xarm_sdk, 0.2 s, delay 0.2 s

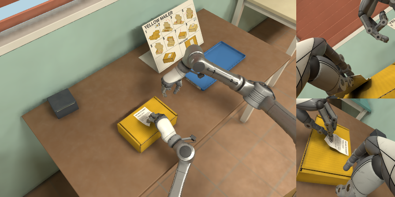R 755 -147 936, 0 0 -100, 38 93 0, 20, tips 14 25 134, 16 76 135, 7 47 80, -11 44 71. L 720 0 905, 83 -6 -56, -56 4 -83, 0, tips 17 -43 134, 25 -55 135, 6 -55 135, -12 -50 131. Base. Camera 264 460 1901, 45 -42 -79, -68 -73 0
right.set_servo_cartesian([754.9, -147.3, 936.4, -180.0, -0.1, 157.8])
right.set_gripper_position(166)
right.move_thumb(14.4, 25.3, 134.3)
right.move_index(16.4, 76.1, 135.3)
right.move_middle(6.8, 47.2, 80.3)
right.move_ring(-10.8, 43.5, 71.1)
left.set_servo_cartesian([720.0, -0.1, 904.7, -123.8, 0.1, -94.0])
left.set_gripper_position(0)
left.move_thumb(17.3, -42.7, 133.6)
left.move_index(24.8, -54.9, 135.1)
left.move_middle(6.0, -55.0, 134.6)
left.move_ring(-11.6, -49.7, 130.7)
base.move(0.0, 0.0, 0.0)

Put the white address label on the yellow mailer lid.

right.set_servo_cartesian([755.0, -147.5, 936.4, -180.0, -0.1, 157.8])
right.set_gripper_position(168)
right.move_thumb(14.3, 25.4, 134.5)
right.move_index(15.9, 76.8, 136.0)
right.move_middle(6.7, 47.2, 79.5)
right.move_ring(-10.8, 43.9, 70.9)
left.set_servo_cartesian([713.1, -0.3, 885.1, -123.9, 0.1, -94.0])
left.move_thumb(12.3, -52.4, 130.2)
left.move_index(23.7, -49.6, 133.1)
left.move_middle(5.9, -52.5, 133.4)
left.move_ring(-11.6, -50.2, 130.6)
base.move(-0.2, 0.0, 0.0)
